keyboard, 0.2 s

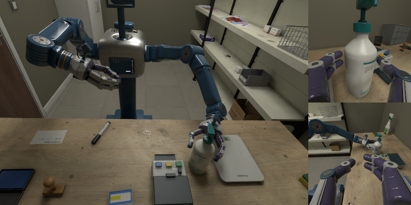R -115 290 490, 91 41 7, 7 0 -100, 19, tips 0 -18 146, 12 17 147, -12 18 147. L 213 484 356, -46 7 -89, -89 0 46, 81, tips 0 50 146, 12 -48 147, -12 -48 147. Camera 580, 4 61 79, 100 -7 0

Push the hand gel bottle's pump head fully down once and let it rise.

L> d2 f1 w5 z14 thumb 0 10 0 index 0 -10 0 middle 0 -10 0
